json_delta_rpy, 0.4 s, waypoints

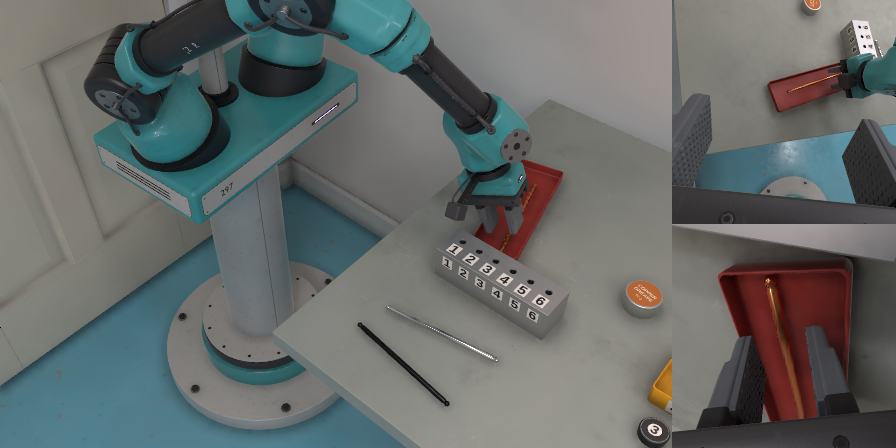R 622 21 39, 35 4 -93, -92 -17 -36, 32. L 485 319 344, 70 -38 -61, -35 -92 18, 94. Camera 994 -824 937, -46 53 -71, 78 63 -3

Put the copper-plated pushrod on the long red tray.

{"right": {"position": {"x": -16.9, "y": -5.5, "z": 63.9}, "rotation": {"roll": 0.2, "pitch": 0.3, "yaw": 0.0}, "grip": 0.96}, "left": {"position": {"x": -0.1, "y": 0.0, "z": 0.1}}}
